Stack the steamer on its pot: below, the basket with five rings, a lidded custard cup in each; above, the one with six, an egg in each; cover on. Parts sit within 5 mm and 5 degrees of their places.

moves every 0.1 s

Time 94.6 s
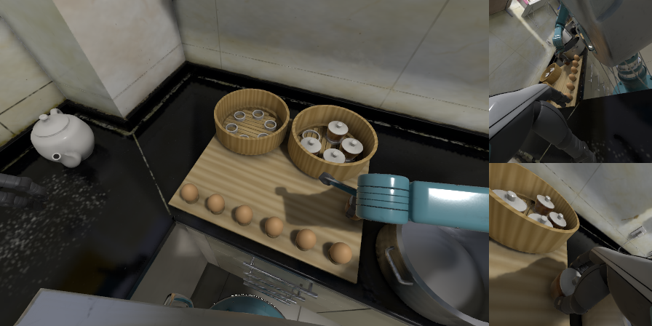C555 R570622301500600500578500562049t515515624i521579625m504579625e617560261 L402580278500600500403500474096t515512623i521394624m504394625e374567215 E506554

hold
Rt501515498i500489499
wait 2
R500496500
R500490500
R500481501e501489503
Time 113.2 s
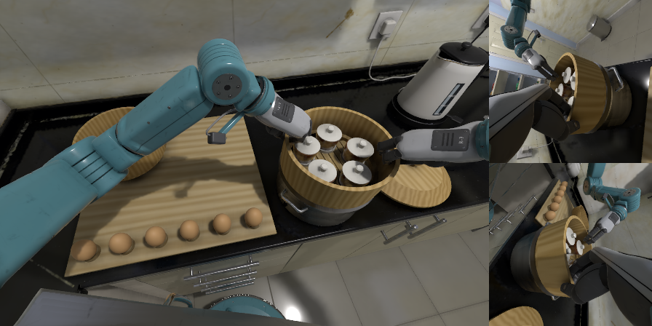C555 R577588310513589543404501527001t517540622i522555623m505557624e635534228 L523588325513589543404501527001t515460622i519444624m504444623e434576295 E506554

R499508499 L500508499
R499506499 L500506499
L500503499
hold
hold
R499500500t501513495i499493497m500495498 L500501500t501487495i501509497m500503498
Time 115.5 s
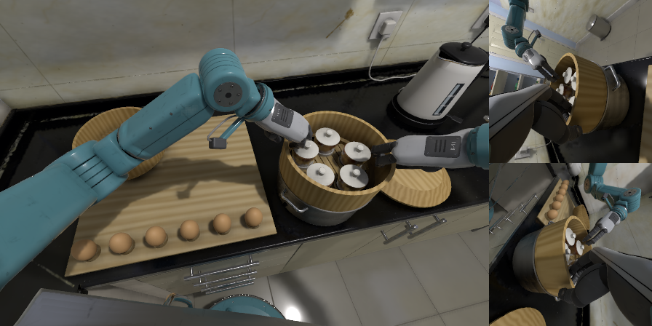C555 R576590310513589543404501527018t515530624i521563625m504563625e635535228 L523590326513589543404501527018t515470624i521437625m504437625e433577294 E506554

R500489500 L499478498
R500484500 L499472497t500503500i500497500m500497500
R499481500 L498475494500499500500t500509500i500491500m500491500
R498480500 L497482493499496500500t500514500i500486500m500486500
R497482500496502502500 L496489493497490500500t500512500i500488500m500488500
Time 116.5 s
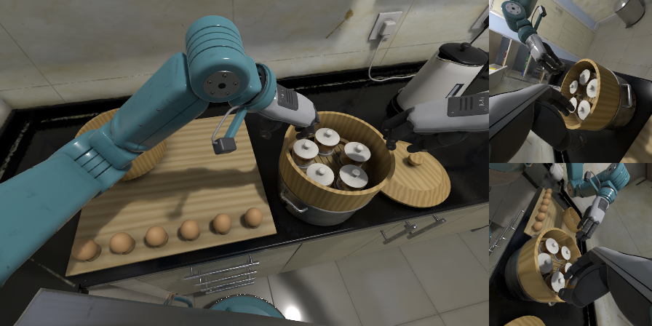C555 R574575310509597525407499536018t515530624i521564625m504563625e634530233 L519578318501593535400504491049t515485624i521421625m504421625e436573297 E506554

R495487502489505504500 L495500488495482499500e503499502
R495488501489505505500 L495501488495482500500e500494504
R496488501490505505500 L494502489494482500500e498490506
R496488501490505504500 L494503489494482499500e498490505
R496493501491504504500 L494504489494482499500e501495503
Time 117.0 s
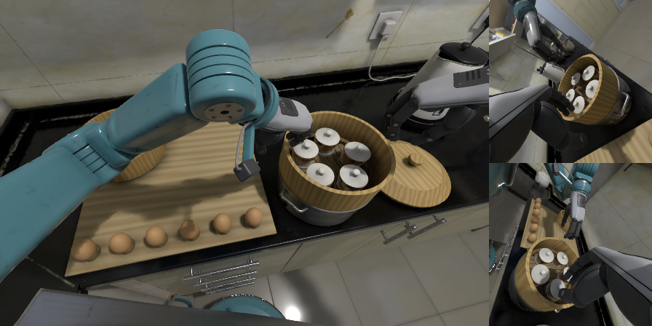C555 R571569310502600505410500544018t515530624i521564625m504563625e632526239 L516579312492596525409503460049t515485624i521421625m504421625e436570298 E506554

R497498501493503503500 L495504490494483499500e503496502
R499503500496502502500 L495505490495483499500e502494503
R500504500 L495506489495483499500e500493504
R500503500 L493510487495483497500e497495502
R500502500 L492513486496483496500e495498501
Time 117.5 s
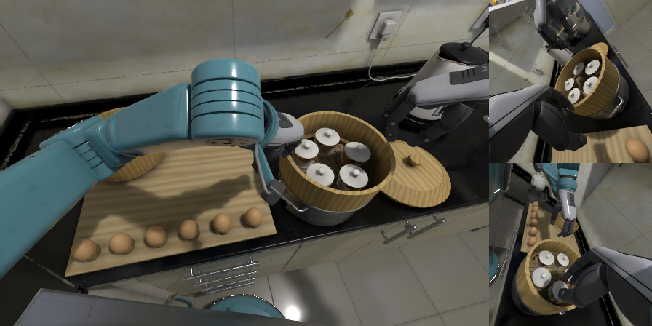C555 R570570310500600500411500546018t515530624i521564625m504563625e632526241 L513583305490599513425501434049t515485624i521421625m504421625e437568300 E506554

L491516486497482496500e495500500
L492518487497482496500e496502499
L493520487496482495500e497503498
L493521488496482495500e498503498
L493521488497482496500e499503498
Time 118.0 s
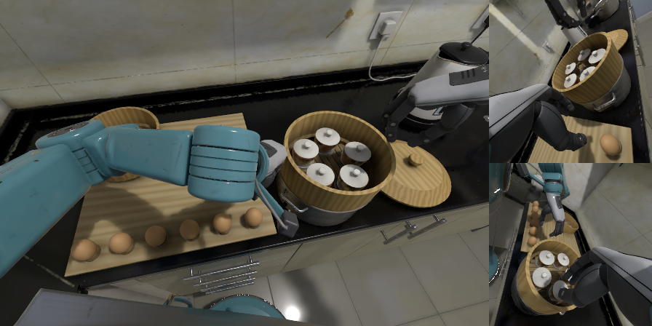C555 R571570309500600500411500546018t515530624i521564625m504563625e632526241 L509592298495600505451502413049t515485624i521421625m504421625e434569299 E506554

L493521489497482496500e500503498
L495521490497484496500e500504498
L495523492497486496500e499503499
L496527495498491498500e496502499
L497530497e493505496
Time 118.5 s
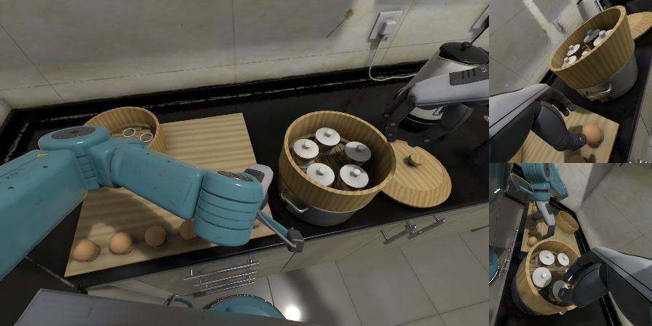C555 R571570309500600500411500546018t515530624i521564625m504563625e632526241 L506603294500600500472500404049t515485624i521421625m504421625e434570298 E506554

L499525498e494507495
L500518498
R500500500 L500509500
hold
L500500500
hold
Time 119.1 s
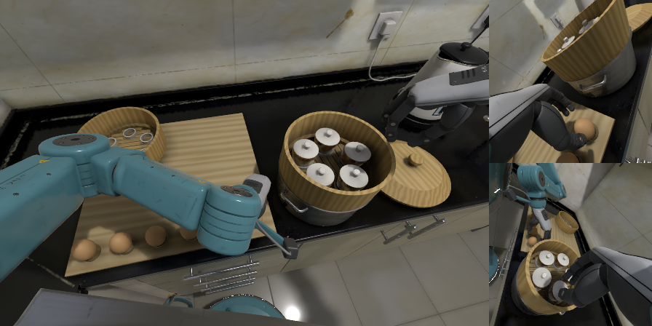C555 R570570309500600501411500546018t515530624i521564625m504563625e632526241 L506612293500600500472500404049t515485624i521421625m504421625e432573297 E506554

hold
L500504500
L500508500
L500513500
L499516500t500497500i500502500m500503500
L499515500t501496500m500501500
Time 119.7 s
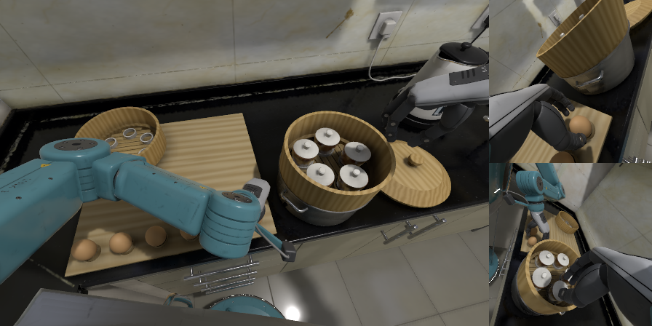C555 R570570309500600501411500546018t515530624i521564625m504563625e632526241 L506616293500600500472500404049t515485624i521421625m504421625e431575295 E506554

L500510500t501491500i500505500m500502500
L500505499t500499500i500501500
L500502500t500502500
Li500499500m500501500
Lt500498500i500502500m500502500
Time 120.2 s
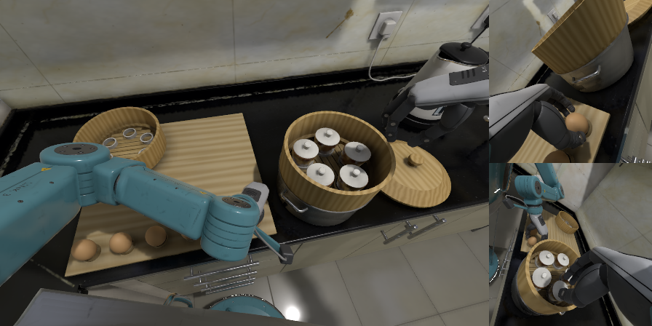C555 R570570309500600501411500546018t515530624i521564625m504563625e632526241 L506619293500600500472500404043t515482624i521424625m504424625e430576294 E506554

Lt500496500i500504500m500505500
Lt500496500i500504500
Lt500499500i500504500m500505500
Lt500501500i500504500m500505500
Li500501500m499500500
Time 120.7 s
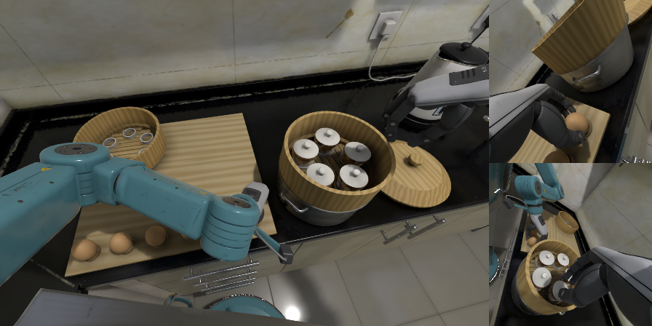C555 R570570309500600501411500546018t515530624i521564625m504563625e632526241 L506619293500600500472500404036t515479624i521429625m504429625e430576294 E506554

Lt500494499i500502499m500500499
Lt501487498i500505499m500502499
Lt501483497i499509498m501505499
Lt501490498i500506499m500503499
Li500507499m500504499
